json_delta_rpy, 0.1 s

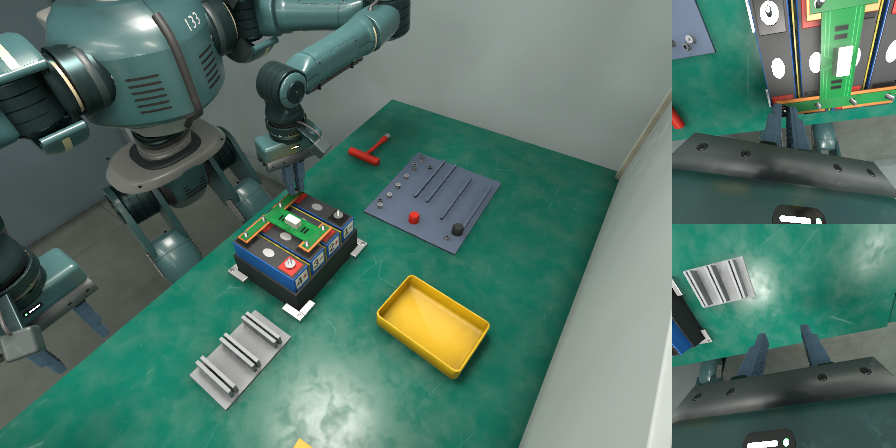R 400 -372 992, 0 0 -100, 8 -100 0, 46. L 346 50 926, -1 -1 -100, -29 -96 1, 9. Base. Camera 791 -312 1425, -47 49 -73, 76 65 -4

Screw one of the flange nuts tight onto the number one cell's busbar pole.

{"left": {"position": {"x": -0.4, "y": -0.2, "z": 0.0}, "rotation": {"roll": -0.1, "pitch": -0.1, "yaw": -12.5}, "grip": 0.00}}
